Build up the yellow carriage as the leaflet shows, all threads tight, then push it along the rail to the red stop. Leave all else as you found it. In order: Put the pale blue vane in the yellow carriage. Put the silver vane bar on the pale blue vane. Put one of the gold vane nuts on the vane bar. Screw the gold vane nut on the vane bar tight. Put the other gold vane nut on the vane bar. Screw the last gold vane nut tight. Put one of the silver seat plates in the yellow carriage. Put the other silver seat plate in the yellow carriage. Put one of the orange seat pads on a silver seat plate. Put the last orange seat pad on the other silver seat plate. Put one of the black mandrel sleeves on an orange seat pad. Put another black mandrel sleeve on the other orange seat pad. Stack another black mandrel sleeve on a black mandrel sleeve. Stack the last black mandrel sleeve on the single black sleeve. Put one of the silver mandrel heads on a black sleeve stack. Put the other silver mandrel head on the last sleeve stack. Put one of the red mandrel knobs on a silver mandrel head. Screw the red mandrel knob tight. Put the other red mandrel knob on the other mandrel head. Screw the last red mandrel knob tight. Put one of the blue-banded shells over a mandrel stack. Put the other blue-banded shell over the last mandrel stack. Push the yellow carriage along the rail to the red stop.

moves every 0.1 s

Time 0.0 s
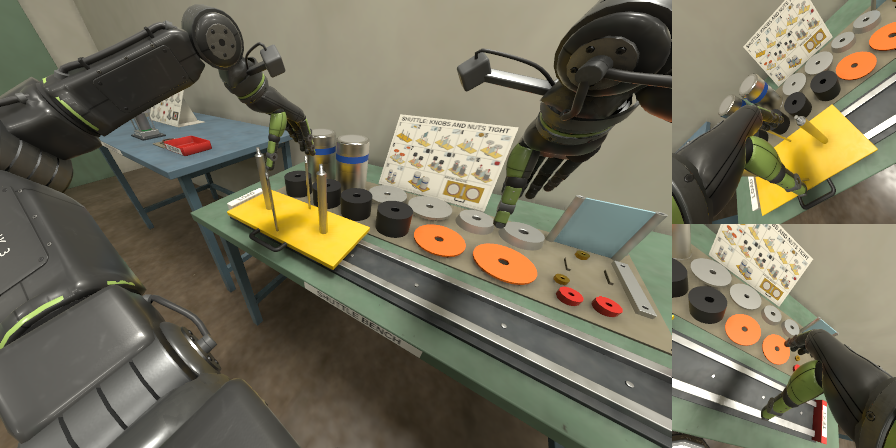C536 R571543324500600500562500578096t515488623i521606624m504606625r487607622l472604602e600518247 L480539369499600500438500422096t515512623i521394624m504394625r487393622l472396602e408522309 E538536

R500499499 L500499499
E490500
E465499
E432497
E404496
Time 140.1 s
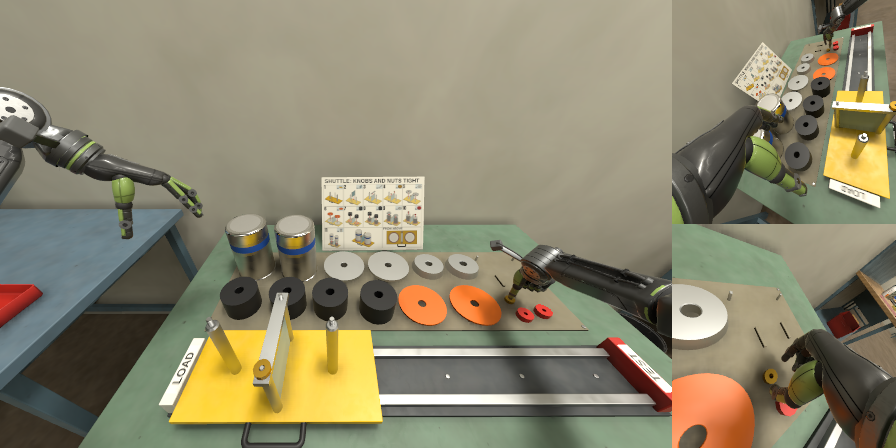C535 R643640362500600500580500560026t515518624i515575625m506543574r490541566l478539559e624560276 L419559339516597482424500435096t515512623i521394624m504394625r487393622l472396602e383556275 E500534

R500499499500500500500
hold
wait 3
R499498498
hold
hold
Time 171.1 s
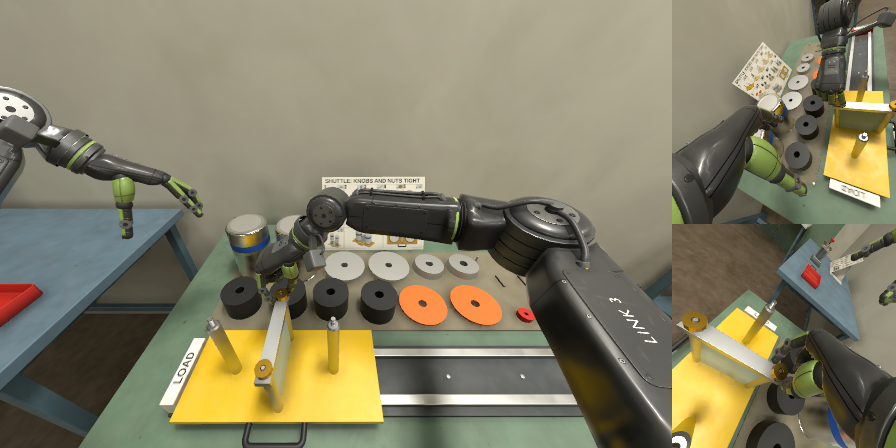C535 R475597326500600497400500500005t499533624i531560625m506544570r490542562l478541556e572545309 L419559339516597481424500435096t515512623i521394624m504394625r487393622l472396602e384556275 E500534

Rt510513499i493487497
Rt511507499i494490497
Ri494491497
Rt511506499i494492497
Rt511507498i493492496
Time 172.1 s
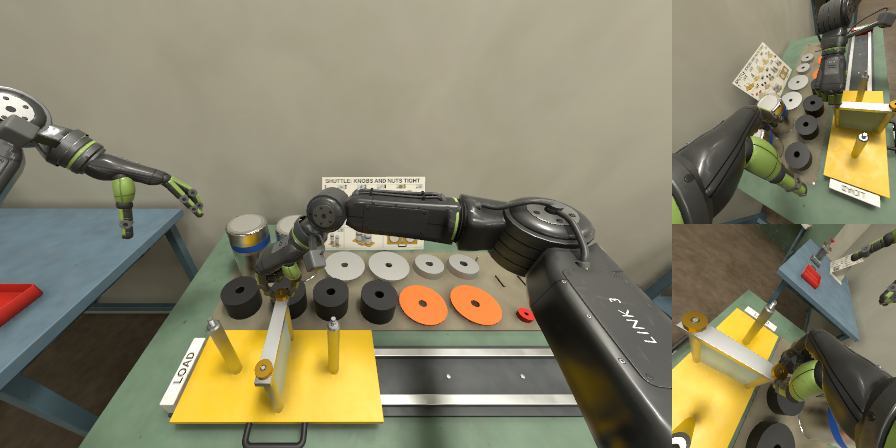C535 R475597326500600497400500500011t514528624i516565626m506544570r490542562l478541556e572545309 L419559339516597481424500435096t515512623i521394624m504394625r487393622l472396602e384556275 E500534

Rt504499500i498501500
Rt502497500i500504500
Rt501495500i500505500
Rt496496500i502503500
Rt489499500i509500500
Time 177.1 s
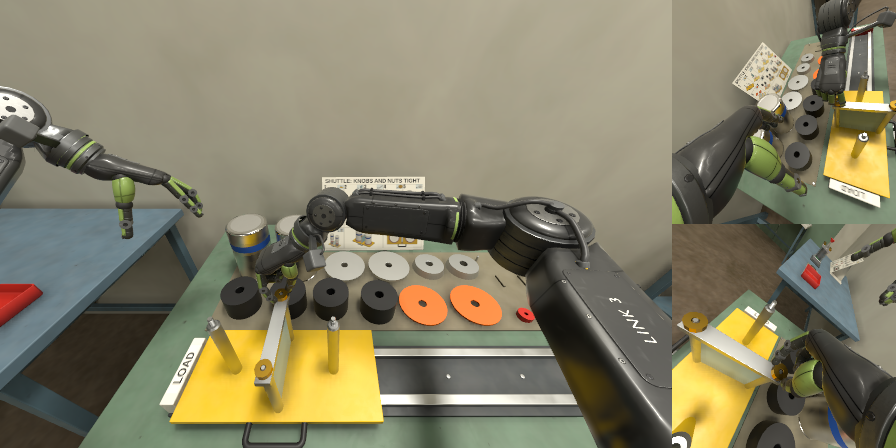C535 R475597326500600497400500500001t501535623i530558625m506544570r490542562l478541556e572545309 L419559339516597481424500435096t515512623i521394624m504394625r487393622l472396602e384556275 E500534

hold
Rt511506499i494492497
Rt511507498i493492496
Rt512508497i493491496
Rt512509497i493490496
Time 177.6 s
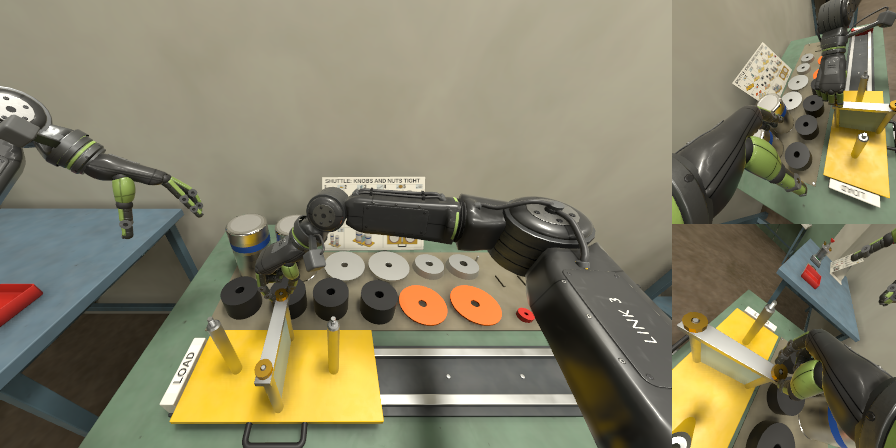C535 R475597326500600497400500500008t506531624i524563626m506544570r490542562l478541556e572545309 L419559339516597481424500435096t515512623i521394624m504394625r487393622l472396602e384556275 E500534

Rt512510496i494489496
Rt511511496i494489496
Rt510512496
Rt504500500i496501500
Rt502497500i498503500
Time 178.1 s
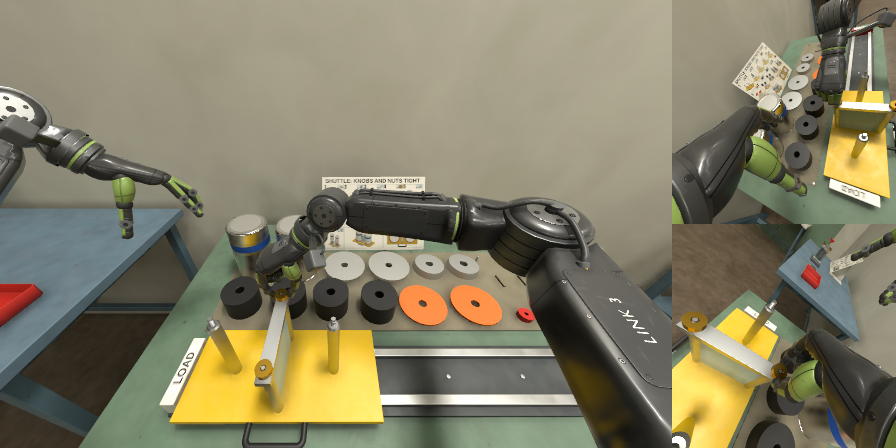C535 R475597326500600497400500500013t516528624i515566626m506544570r490542562l478541556e572545309 L419559339516597481424500435096t515512623i521394624m504394625r487393622l472396602e384556275 E500534

Rt501495500i499504500
R501499499t498496500i502503500
Rt491499500i508501500
Rt485504500i514497500
Rt483508500i515493500
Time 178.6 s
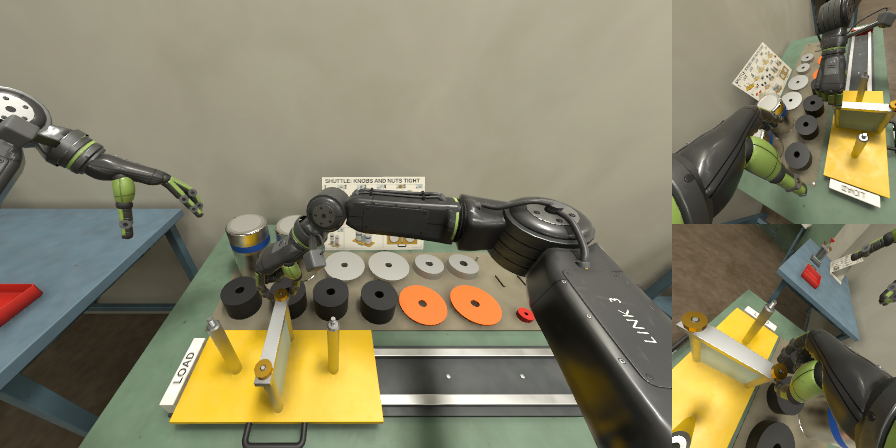C535 R475597326500600497400500500015t505526624i525568626m506544570r490542562l478541556e572545309 L419559339516597481424500435096t515512623i521394624m504394625r487393622l472396602e384556275 E500534

Rt490509499i510491499
Rt499510499i501490498
Rt508512499i495488497
Rt510512499i492487497
Rt511507500i494490498
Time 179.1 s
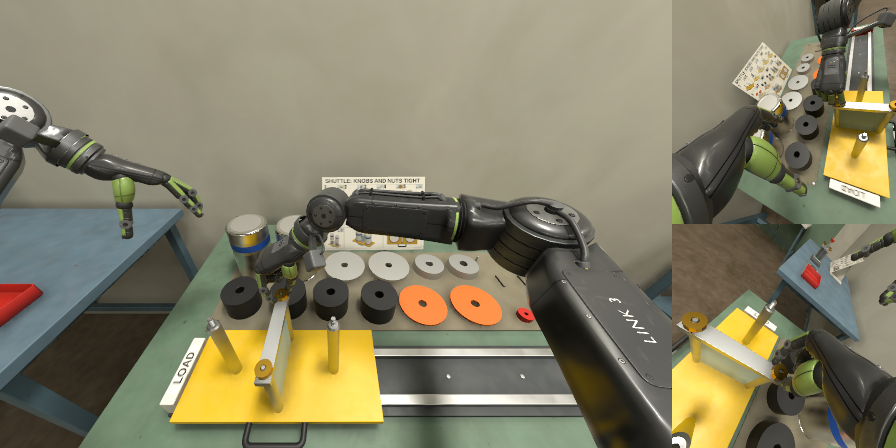C535 R475597326500600497400500500002t500535624i530559626m506544570r490542562l478541556e572545309 L419559339516597481424500435096t515512623i521394624m504394625r487393622l472396602e384556275 E500534

Rt511506499i494491497
Rt512506498i493491496
Rt512507498i492491496
Rt512508497i492490496
Rt512510497i493489496
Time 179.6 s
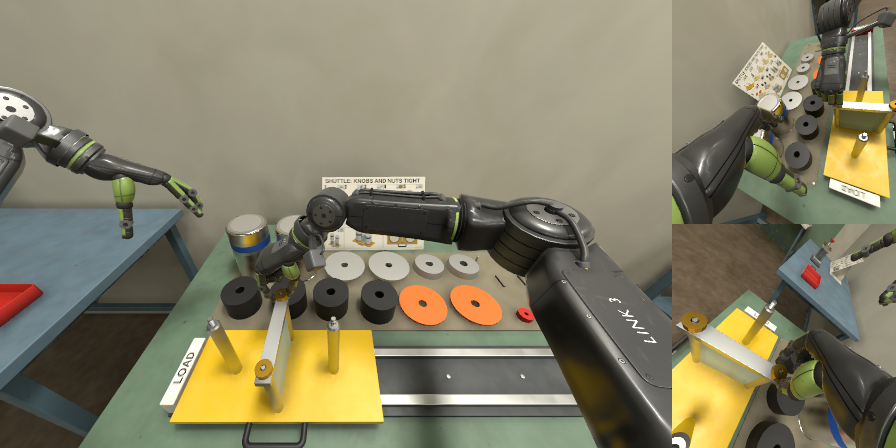C535 R475597326500600497400500500009t508530624i522564626m506544570r490542562l478541556e572545309 L419559339516597481424500435096t515512623i521394624m504394625r487393622l472396602e384556275 E500534

Rt511511496i494488496
Rt510512496
Rt508513496i498487496
Rt502498500i498502500
Rt501495500i499505500
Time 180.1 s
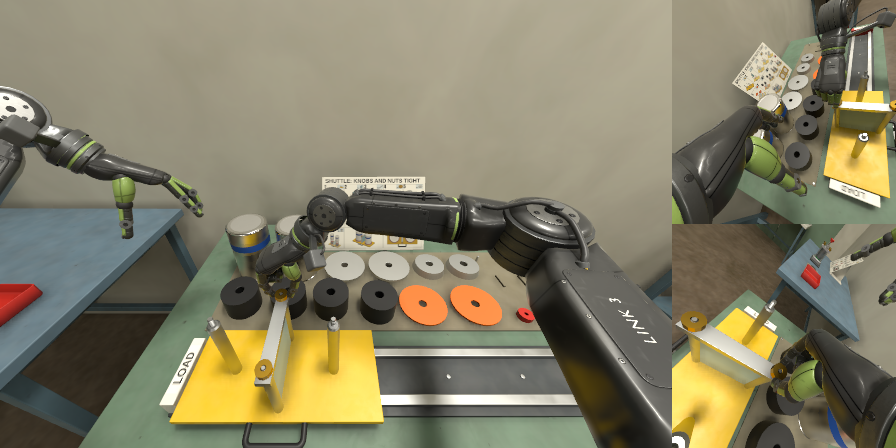C535 R476597326500600497400500500013t516527624i515566626m506544570r490542562l478541556e572545309 L419559339516597481424500435096t515512623i521394624m504394625r487393622l472396602e384556275 E500534

Rt499495500
Rt494497499i505502499
Rt487502500i512498500
Rt483506500i515494500
Rt487509500i513492500
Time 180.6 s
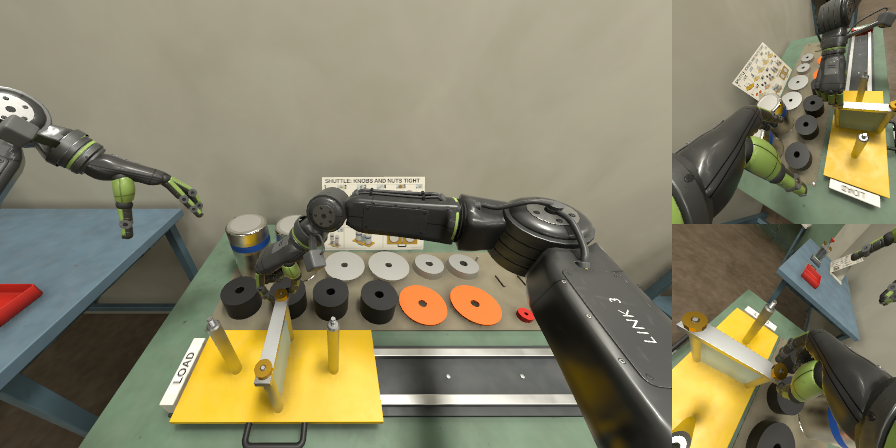C535 R475597326500600497400500500013t502527624i528566626m506544570r490542562l478541556e572545309 L419559339516597481424500435096t515512623i521394624m504394625r487393622l472396602e384556275 E500534

Rt496510500i505491499
Rt505512499i497489498
Rt510513498i493487496
Rt511507499i493490497
hold
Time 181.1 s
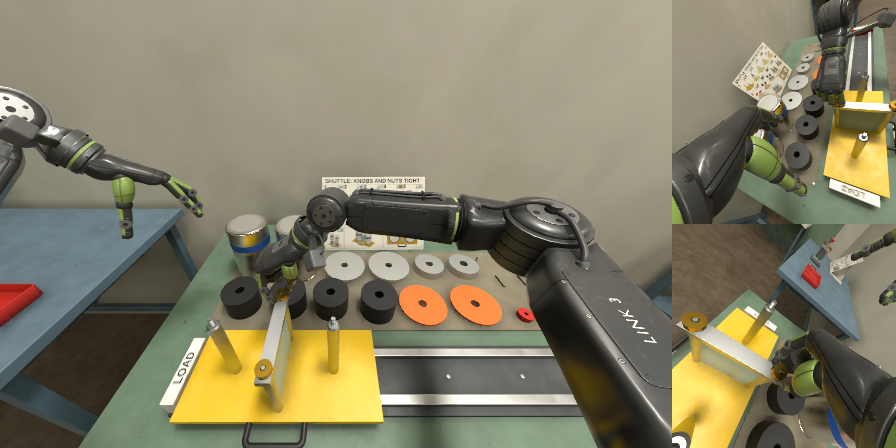C535 R475597326500600497400500500002t502535624i529559626m506544570r490542562l478541556e572545309 L419559339516597481424500435096t515512623i521394624m504394625r487393622l472396602e384556275 E500534

Rt510506499i493491497
Rt511507498i493491496
Rt512508498i492491496
Rt513509497i493490496
Rt513510496i493489496
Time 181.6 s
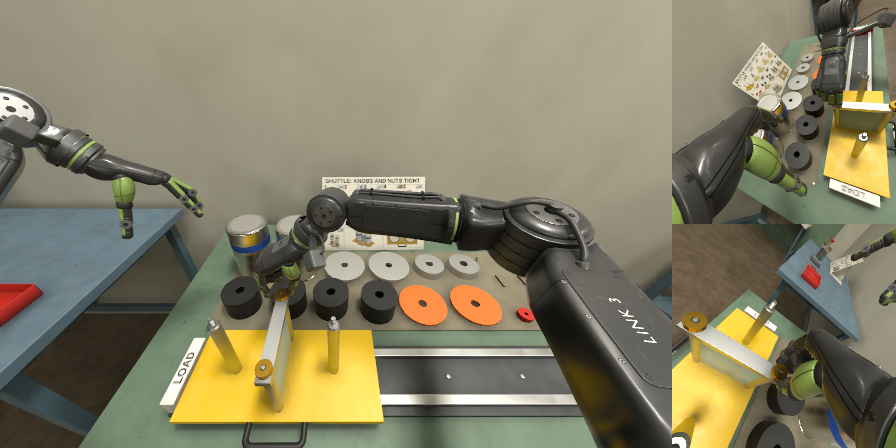C535 R475597326500600497400500500010t508529624i521564626m506544570r490542562l478541556e572545309 L419559339516597481424500435096t515512623i521394624m504394625r487393622l472396602e384556275 E500534

Rt512512496i495488496
Rt510513496
R502499498t504499500i498500500
Rt503496500i499503500
Rt502495500i499504500
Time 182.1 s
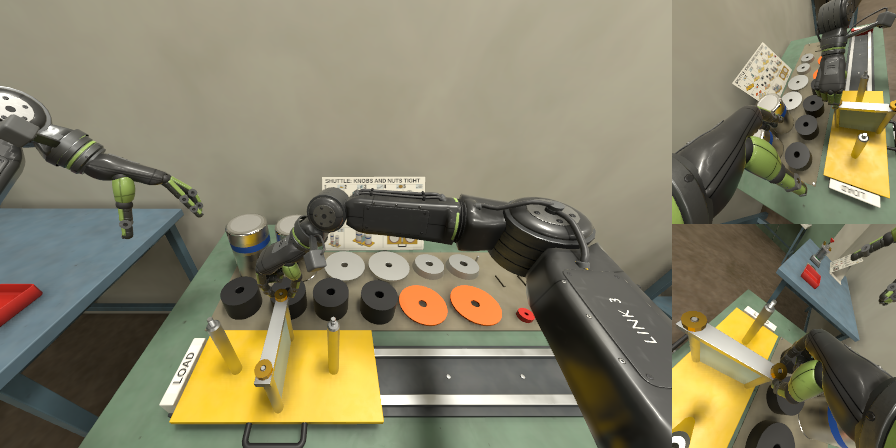C535 R476597326500600497400500500015t516526624i515568626m506545570r490542562l478541556e572545309 L419559339516597481424500435096t515512623i521394624m504394625r487393622l472396602e384556275 E500534

Rt497497499i502503499
Rt489500499i509500499
Rt484505500i515495500
Rt484508500i515492500
Rt492509500i508491500
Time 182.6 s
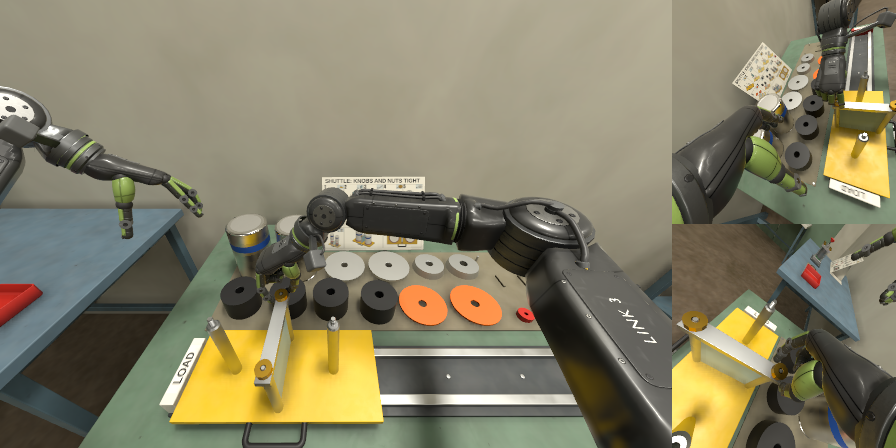C535 R476597326500600497400500500010t499529624i531564626m506544570r490542562l478541556e572545309 L419559339516597481424500435096t515512623i521394624m504394625r487393622l472396602e384556275 E500534

Rt501511499i499490498
Rt509512499i494488497
Rt510512499i493488497
R501499499t510506500i494491498
Rt511506499i494491497
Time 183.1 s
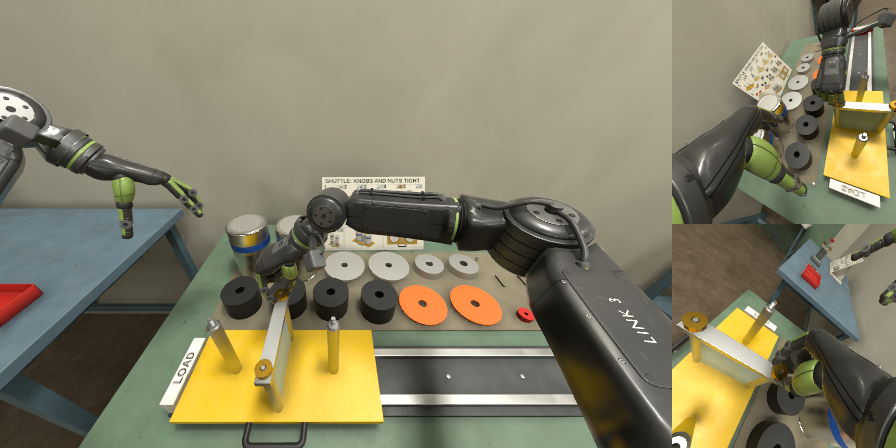C535 R475597326500600497400500500002t502535624i529559626m506544570r490542562l478541556e572545309 L419559339516597481424500435096t515512623i521394624m504394625r487393622l472396602e384556275 E500534

Rt511506498i493492496
Rt512507498i493491496
Rt512508497i492491496
Rt512509497i493490496
Rt512511496i494489496
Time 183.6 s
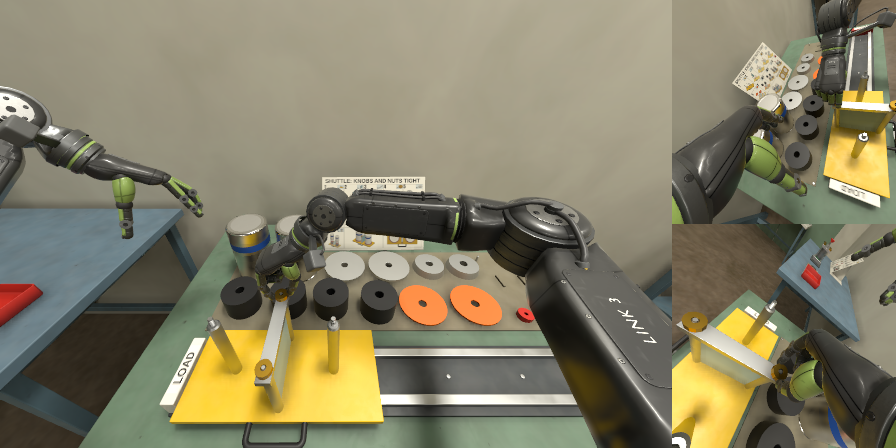C535 R475597326500600497400500500010t510529624i520564626m506544570r490542562l478541556e572545309 L419559339516597481424500435096t515512623i521394624m504394625r487393622l472396602e384556275 E500534

Rt510512496i496488496
Rt508513496
Rt503498500i498502500
Rt501495500i499505500
Rt499495500i501504500
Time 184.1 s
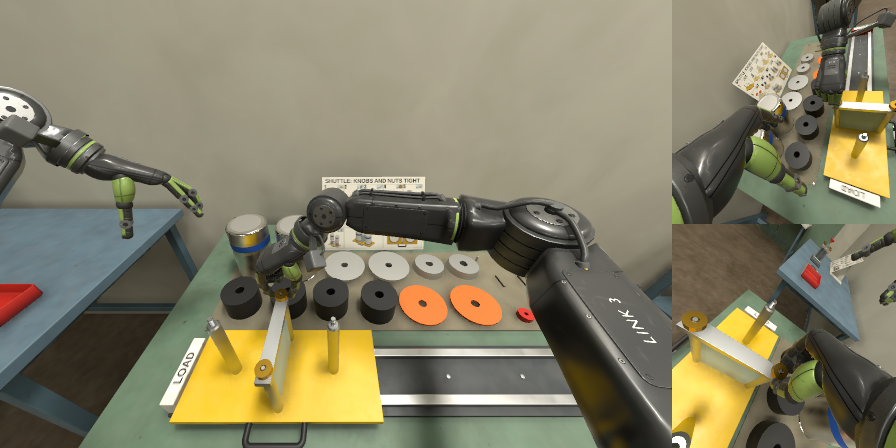C535 R475597326500600497400500500016t516526624i515568626m506544570r490542562l478541556e572545309 L419559339516597481424500435096t515512623i521394624m504394625r487393622l472396602e384556275 E500534

Rt493498500i507502500
Rt486502500i513497500
Rt483507500i515493500
Rt488509499i511492499
Rt497510500i502491499
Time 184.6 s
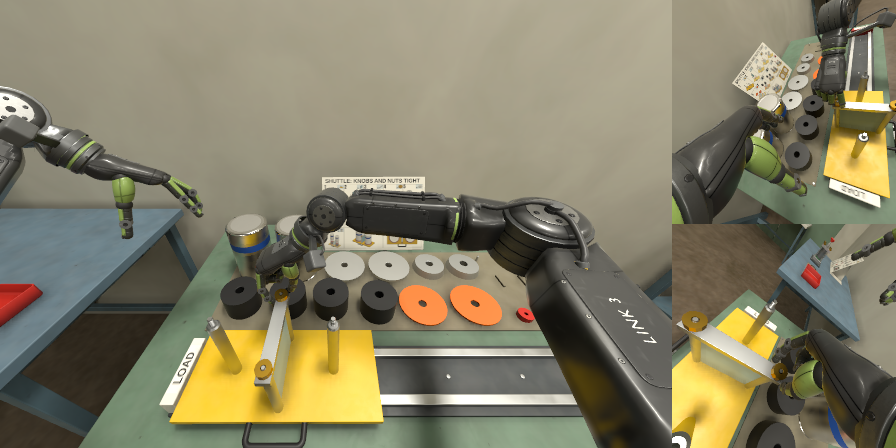C535 R475597326500600497400500500008t499531624i532562625m506544570r490542562l478541556e572545309 L419559339516597481424500435096t515512623i521394624m504394625r487393622l472396602e384556275 E500534

Rt506512499i495489498
Rt510512499i493487497
Rt511507499i494490497
hold
Rt511506498i493491496
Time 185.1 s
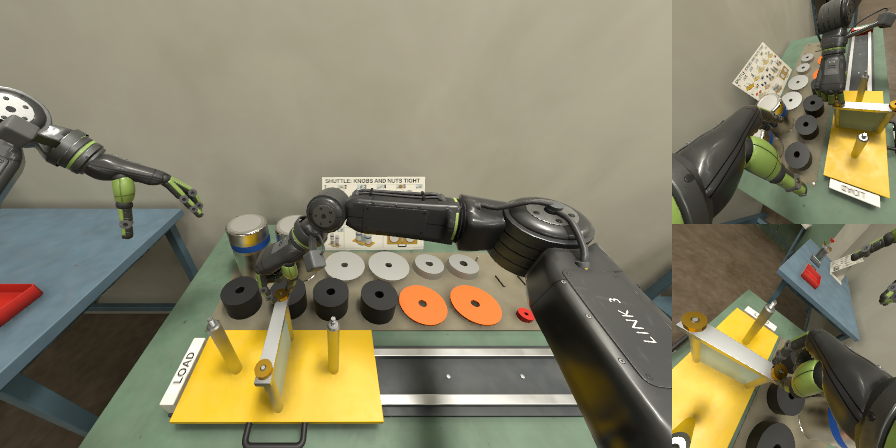C535 R475597326500600497400500500004t503534624i529560626m506544570r490542562l478541556e572545309 L419559339516597481424500435096t515512623i521394624m504394625r487393622l472396602e384556275 E500534

Rt512507498i493491496
Rt512508497i492491495
Rt512510497i493490496
Rt511511496i493489496
Rt510512496
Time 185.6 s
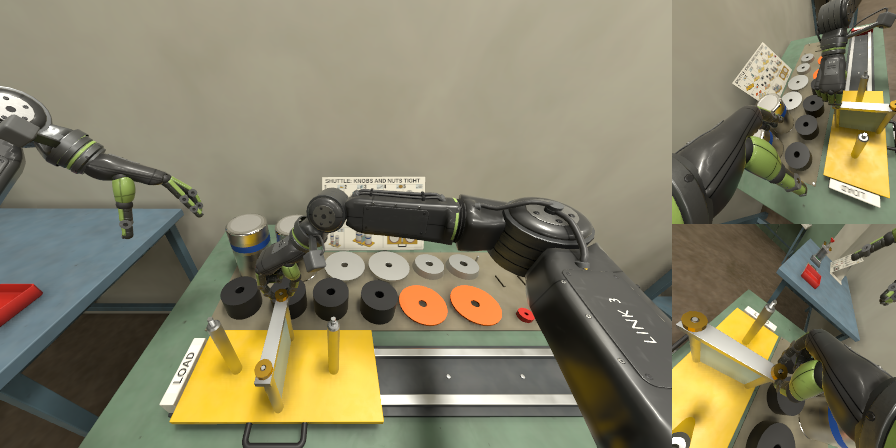C535 R475597326500600497400500500011t512529624i518565626m506544570r490542562l478541556e572545309 L419559339516597481424500435096t515512623i521394624m504394625r487393622l472396602e384556275 E500534

Rt509513496
Rt503499500i498501500
Rt502496500i499504500
Rt500495500i499504500
Rt496496500i504503500
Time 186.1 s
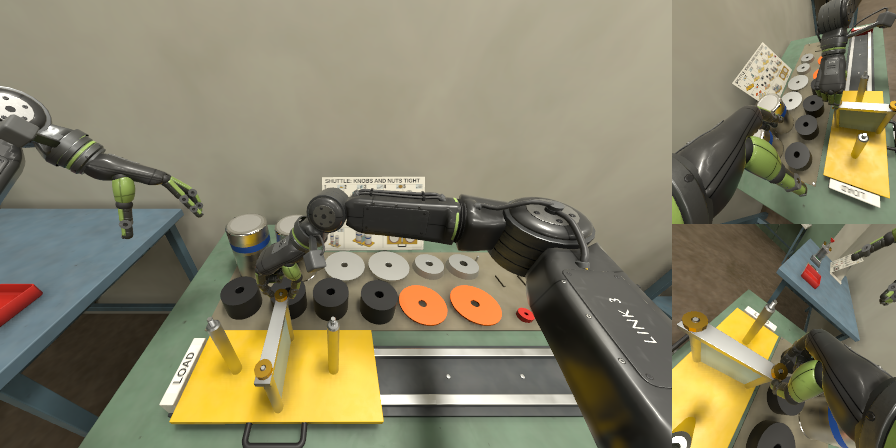C535 R475597326500600497400500500017t516525624i515569626m506544570r490542562l478541556e572545309 L419559339516597482424500435096t515512623i521394624m504394625r487393622l472396602e384556275 E500534

Rt488500500i510499500
Rt483505500i515495500
Rt485508500i514492500
Rt494510499i507491499
Rt503512499i498489498
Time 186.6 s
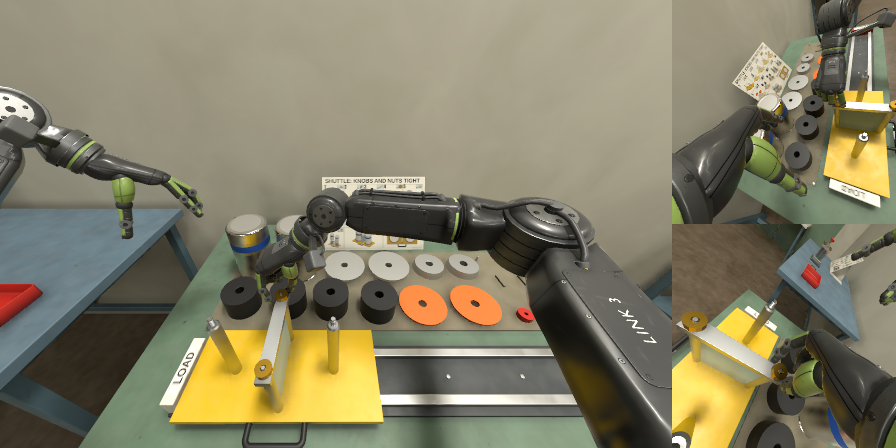C535 R475597326500600497400500500005t499532624i532561625m506544570r490542562l478541556e572545309 L419559339516597481424500435096t515512623i521394624m504394625r487393622l472396602e384556275 E500534

Rt510513498i493487496
Rt511508499i493490497
hold
Rt510506499i493491497
Rt511507498i493491496
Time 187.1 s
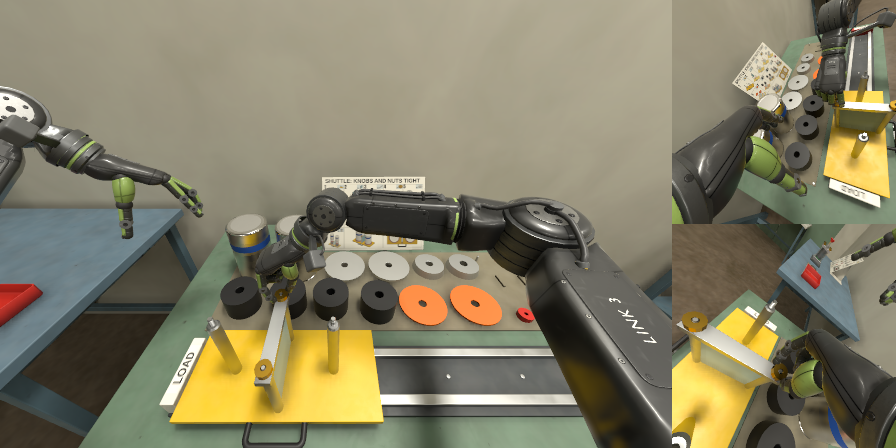C535 R475597326500600497400500500004t503533624i528561626m506544570r490542562l478541556e572545309 L419559339516597481424500435096t515512623i521394624m504394625r487393622l472396602e384556275 E500534

Rt512507498i492491496
Rt513509497i493490496
Rt513510497i493489496
Rt512512496i495488496
Rt511513496i497487496
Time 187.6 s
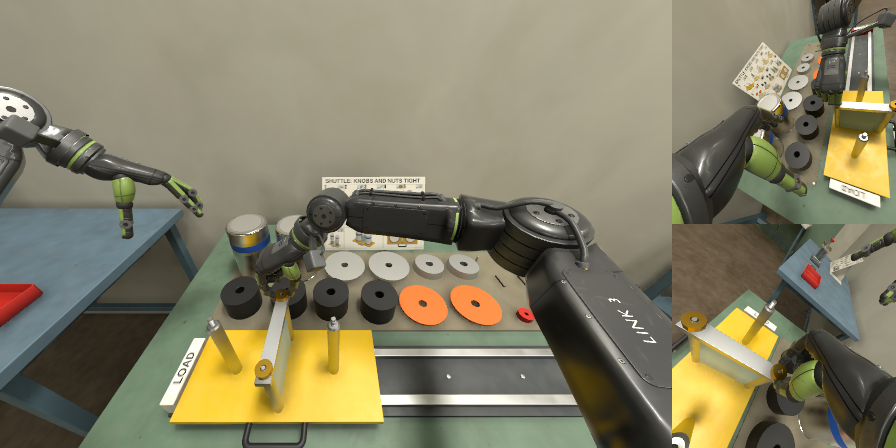C535 R475597326500600497400500500011t513528624i517565626m506544570r490542562l478541556e572545309 L419559339516597481424500435096t515512623i521394624m504394625r487393622l472396602e384556275 E500534

Rt505500500i498500500
Rt503497500i499503500
Rt502495500i499504500
Rt498496499i501503499
Rt491499499i507500499
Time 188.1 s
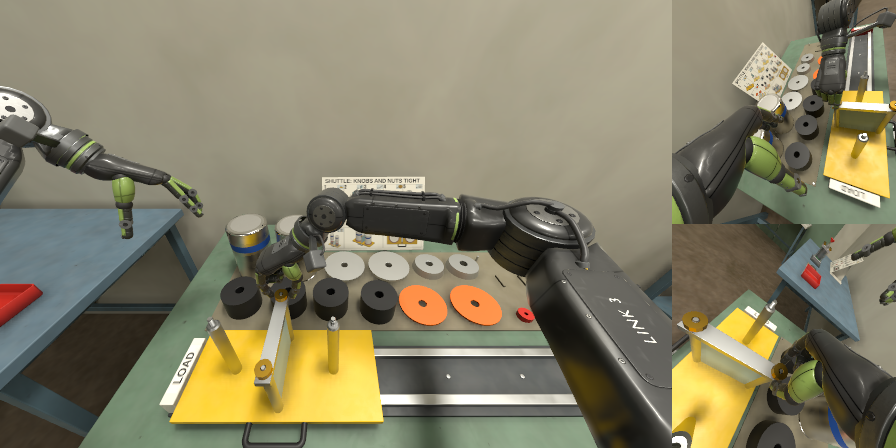C535 R476597326500600497400500500018t515524624i516569626m506544570r490542562l478541556e572545309 L419559339516597482424500435096t515512623i521394624m504394625r487393622l472396602e384556275 E500534

Rt485504500i514496500
Rt484508500i516493500
Rt490509500i510492500
Rt499510500i501490499
Rt507512499i494488497
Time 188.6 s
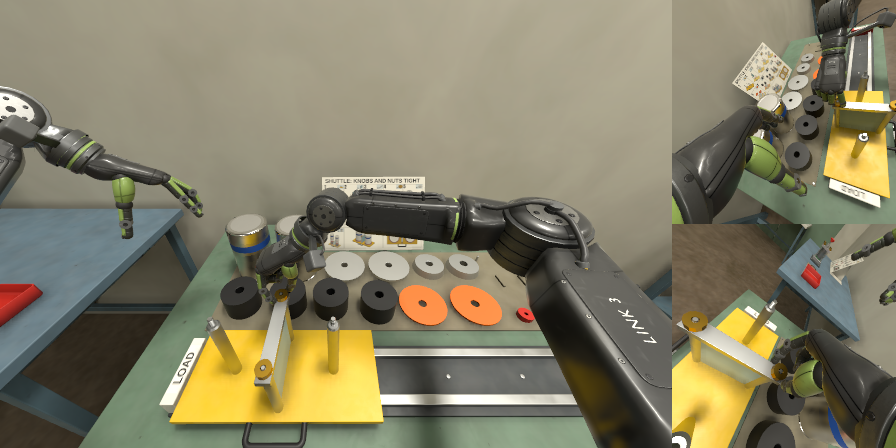C535 R475597326500600497400500500003t500534624i531559625m506544570r490542562l478541556e572545309 L419559339516597481424500435096t515512623i521394624m504394625r487393622l472396602e384556275 E500534

Rt510512498i492487496
Rt510507499i494491497
Rt510506499i494491497
Rt511506499i494492497
Rt512507498i493491496
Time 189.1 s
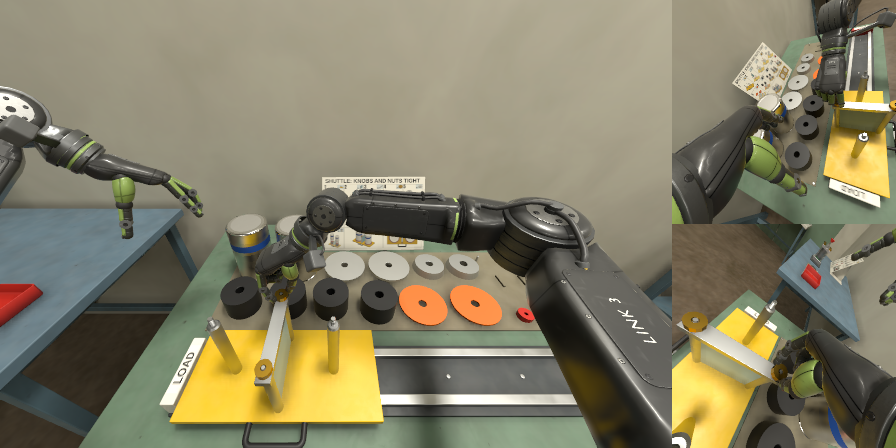C535 R475597326500600497400500500005t504533624i527561626m506544570r490542562l478541556e572545309 L419559339516597481424500435096t515512623i521394624m504394625r487393622l472396602e384556275 E500534

Rt513508497i493491496
Rt513509497i493490496
Rt512511496i494489496
Rt510512496i495488496
Rt508513496
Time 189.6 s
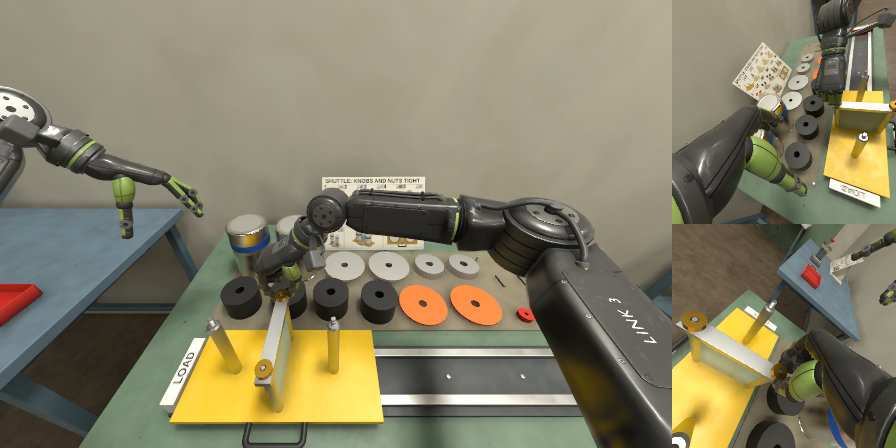C535 R475597326500600497400500500011t514528624i516565626m506544570r490542562l478541556e572545309 L419559339516597481424500435096t515512623i521394624m504394625r487393622l472396602e384556275 E500534

Rt503498500i498502500
Rt502496500i499505500
Rt500495500
Rt494497500i505502500
Rt487501500i512498500
